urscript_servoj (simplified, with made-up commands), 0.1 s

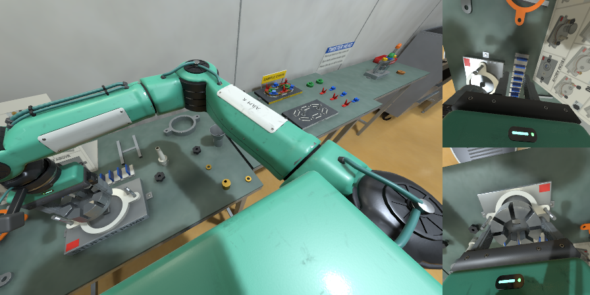R joints 96 -11 -89 89 95 -90 99, 423 216 130, 2 -1 -100, -2 100 -1, 98. L joints 109 61 -103 108 -80 91 135, 547 341 160, 0 0 -100, 100 -2 0, 32. Torso joints 578. Base. Camera 124 -31 524, 56 -31 -77, -48 -88 1
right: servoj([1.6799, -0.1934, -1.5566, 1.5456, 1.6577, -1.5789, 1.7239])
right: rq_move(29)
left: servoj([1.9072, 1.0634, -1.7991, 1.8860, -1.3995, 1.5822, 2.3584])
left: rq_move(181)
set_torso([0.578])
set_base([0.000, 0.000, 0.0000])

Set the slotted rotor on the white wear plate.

right: servoj([1.6558, -0.1968, -1.5884, 1.5467, 1.6316, -1.5474, 1.7421])
right: rq_move(52)
left: servoj([1.9085, 1.0645, -1.7984, 1.8890, -1.3990, 1.5828, 2.3600])
set_base([0.000, 0.000, -0.0001])
